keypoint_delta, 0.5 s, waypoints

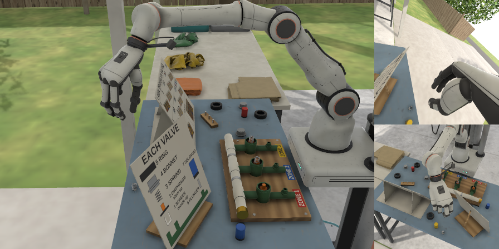R -197 551 1025, 0 100 0, -70 0 -71, 29, tips 21 42 177, 33 91 178, 9 91 178, -14 57 94, -30 56 84. Base. Camera 1723, -1 51 86, 100 1 0

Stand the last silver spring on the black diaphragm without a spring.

R501624504475501508525501491t500500500r500500500l500500500 B500500500
